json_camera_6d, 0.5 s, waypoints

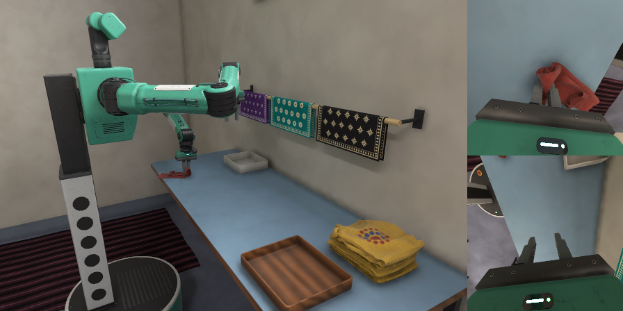R -8 -169 1397, 3 95 32, 89 -17 43, 40. L -265 91 1729, -4 96 28, -89 10 -44, 11. Base. Camera 637, -3 -95 -31
{"right": {"position": [-0.008, -0.169, 1.397], "rotation": [-0.459, -0.276, 0.844, 0.888, -0.170, 0.427], "gripper": 0.040}, "left": {"position": [-0.265, 0.091, 1.729], "rotation": [0.449, 0.269, -0.852, -0.893, 0.097, -0.440], "gripper": 0.011}, "base": [0.000, 0.000, 0.000]}

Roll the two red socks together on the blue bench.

{"right": {"position": [-0.008, -0.169, 1.396], "rotation": [-0.459, -0.276, 0.844, 0.888, -0.170, 0.427], "gripper": 0.040}, "left": {"position": [-0.270, 0.071, 1.722], "rotation": [0.474, 0.264, -0.840, -0.880, 0.126, -0.458], "gripper": 0.008}, "base": [0.000, 0.000, 0.000]}
